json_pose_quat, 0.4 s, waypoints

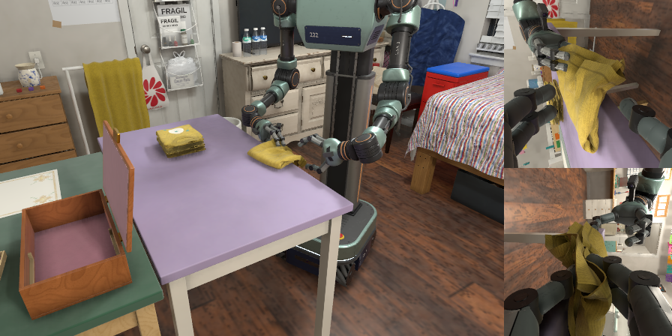R 435 -44 19, 43 88 -21, 7 20 98, 2, tips 0 -13 147, 12 6 148, -12 7 148. L 484 94 33, -15 -91 -38, 13 36 -92, 64, tips 0 41 146, 12 -40 146, -12 -40 147. Base. Camera 1488 595 563, -72 -52 -46, -58 82 -3
{"right": {"position": [0.435, -0.044, 0.019], "rotation": [0.149, 0.163, 0.761, 0.610], "gripper": 0.002, "thumb": [0.000, -0.013, 0.147], "index": [0.012, 0.006, 0.148], "middle": [-0.012, 0.007, 0.148]}, "left": {"position": [0.484, 0.094, 0.033], "rotation": [0.025, -0.097, -0.824, 0.557], "gripper": 0.064, "thumb": [0.000, 0.041, 0.146], "index": [0.012, -0.040, 0.146], "middle": [-0.012, -0.040, 0.147]}, "base": [0.000, 0.000, 0.000]}

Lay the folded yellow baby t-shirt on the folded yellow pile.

{"right": {"gripper": 0.000, "thumb": [0.000, 0.019, 0.129], "index": [0.012, -0.019, 0.134], "middle": [-0.012, -0.017, 0.134]}, "left": {"position": [0.485, 0.097, 0.033], "rotation": [0.026, -0.093, -0.822, 0.560], "gripper": 0.066, "thumb": [0.000, 0.042, 0.146], "index": [0.012, -0.040, 0.147], "middle": [-0.012, -0.041, 0.147]}}
